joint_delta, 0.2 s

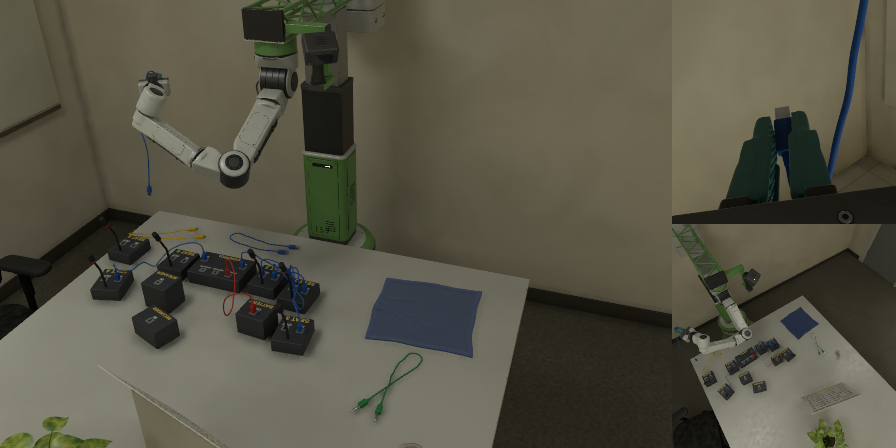R joints -4 59 70 111 -136 -58 57, 455 -400 620, -85 -52 0, 52 -85 0, 14. Torso joints 562. Base. Camera 2224 976 1314, -79 -33 -51, -37 93 -3

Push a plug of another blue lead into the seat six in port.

R500500500500500500500486 B500548500
